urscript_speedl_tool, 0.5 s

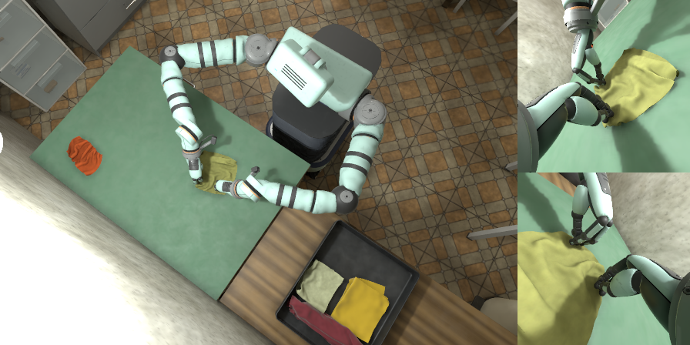R -231 1234 293, 0 99 -11, 0 -11 -99, 0, tips 12 46 101, 18 42 104, 3 38 104. L -141 1234 251, -11 99 2, 98 11 -17, 0, tips 12 -45 101, 18 -39 103, 4 -39 104. Base. Camera 1245, -1 97 25, 100 1 0

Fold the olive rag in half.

speedl(in_tool([-0.030, -0.015, -0.001, 0.00, 0.00, 0.00]), a=5) # right
rq_move(255) # right
set_thumb([0.000, 0.000, 0.000]) # right
set_index([0.000, 0.000, 0.000]) # right
set_middle([0.000, 0.000, 0.000]) # right
speedl(in_tool([0.000, 0.000, 0.000, 0.00, 0.00, 0.00]), a=5) # left
rq_move(255) # left
set_thumb([0.000, 0.000, 0.000]) # left
set_index([0.000, 0.000, 0.000]) # left
set_middle([0.000, 0.000, 0.000]) # left
set_base([0.000, 0.000, 0.000])
